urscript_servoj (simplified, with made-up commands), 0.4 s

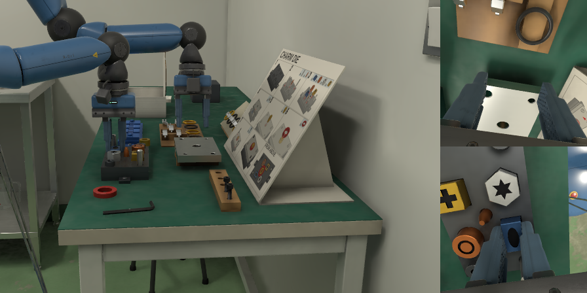R joints -33 2 96 0 -98 -58, 393 -15 47, 0 0 -100, -100 -2 0, 20. L joints -5 24 69 12 -92 -83, 581 125 71, 1 -20 -98, 100 2 0, 59. Torso joints 807. Base. Camera 489 -1188 361, 12 96 -26, 99 -12 2
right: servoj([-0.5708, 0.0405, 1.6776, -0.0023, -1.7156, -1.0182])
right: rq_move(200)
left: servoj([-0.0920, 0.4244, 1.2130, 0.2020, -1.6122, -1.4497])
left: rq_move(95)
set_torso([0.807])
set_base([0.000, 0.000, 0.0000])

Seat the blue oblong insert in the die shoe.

right: servoj([-0.5709, 0.0405, 1.6764, -0.0025, -1.7142, -1.0181])
right: rq_move(160)
set_base([0.000, 0.000, 0.0002])
